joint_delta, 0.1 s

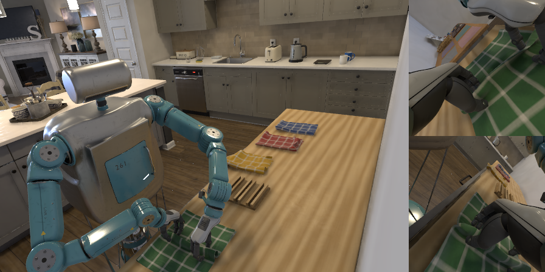R joints 39 33 -61 116 59 -66 -23, 332 -34 876, 1 0 -100, 4 100 0, 27, tips 15 23 125, 21 64 125, 4 65 126. L joints 69 12 -84 68 93 -52 -47, 477 -41 876, 0 0 -100, 4 100 0, 29, tips 15 -23 125, 21 -68 126, 4 -66 125. Torso joints 355. Base. Camera 913 -517 1616, -56 71 -43, 81 57 -11

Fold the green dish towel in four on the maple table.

R499500499497500502497490t501506500i500495500m500495500 L498498498493499499497491t500495500i500506500m500505500 B500500500
